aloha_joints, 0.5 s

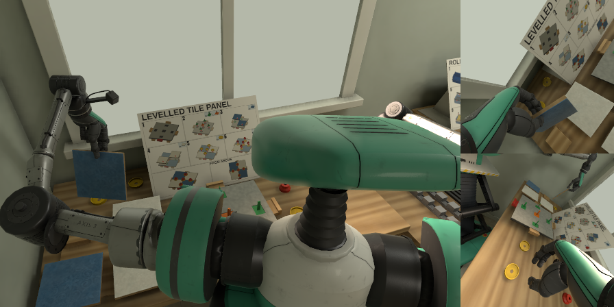R joints 110 44 -105 82 -45 73 106, 513 -133 155, 0 0 -100, -24 97 0, 26, tips 15 26 124, 24 68 125, 6 68 125, -10 40 66, -22 39 60. L joints 112 96 -81 87 86 -99 -2, 354 592 241, -39 -4 -92, -91 -14 39, 4, tips 16 -41 123, 24 -59 124, 7 -60 123, -10 -43 56, -22 -42 50. Torso joints 251. Base. Camera -303 70 798, 78 16 -60, 20 -98 0
[1.949, 1.681, -1.418, 1.514, 1.502, -1.732, -0.043, 0.04, 0.016, -0.041, 0.123, 0.024, -0.059, 0.124, 0.007, -0.060, 0.123, -0.010, -0.043, 0.056, -0.022, -0.042, 0.050, 1.911, 0.765, -1.834, 1.432, -0.780, 1.266, 1.847, 0.27, 0.015, 0.026, 0.124, 0.024, 0.068, 0.125, 0.006, 0.068, 0.125, -0.010, 0.040, 0.066, -0.022, 0.039, 0.060, 0.251, 0.000, 0.000, 0.000]

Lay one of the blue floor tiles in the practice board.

[1.892, 1.583, -1.388, 1.781, 1.615, -1.697, -0.025, 0.00, 0.018, -0.066, 0.111, 0.022, -0.049, 0.120, 0.006, -0.049, 0.119, -0.010, -0.044, 0.055, -0.021, -0.042, 0.050, 1.911, 0.766, -1.834, 1.431, -0.779, 1.266, 1.845, 0.27, 0.015, 0.027, 0.124, 0.024, 0.068, 0.125, 0.006, 0.068, 0.125, -0.010, 0.040, 0.066, -0.022, 0.039, 0.060, 0.251, 0.000, 0.000, 0.000]
